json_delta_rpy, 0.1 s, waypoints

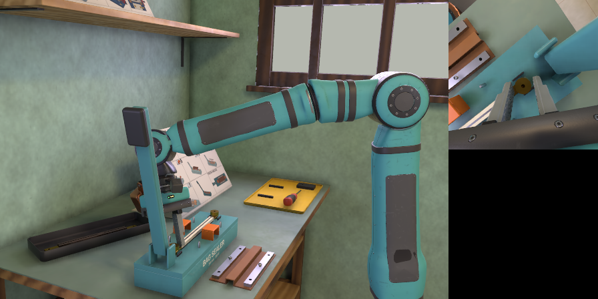R 465 363 888, -30 4 -95, 15 99 0, 31. Camera -184 1004 1305, 61 -77 -21, -78 -63 3

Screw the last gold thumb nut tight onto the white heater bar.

{"arm": {"position": {"x": -0.3, "y": -0.1, "z": -0.1}, "rotation": {"roll": -0.1, "pitch": 0.6, "yaw": 13.5}}}
